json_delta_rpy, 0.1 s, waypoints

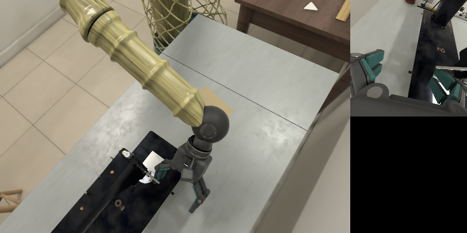R 667 -944 808, 1 -70 -71, -100 0 0, 112. Camera 768 -964 1450, -34 29 -90, 79 60 -11

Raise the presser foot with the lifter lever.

{"arm": {"position": {"x": 11.0, "y": 1.8, "z": 27.2}, "rotation": {"roll": -0.5, "pitch": 0.2, "yaw": 0.9}}}
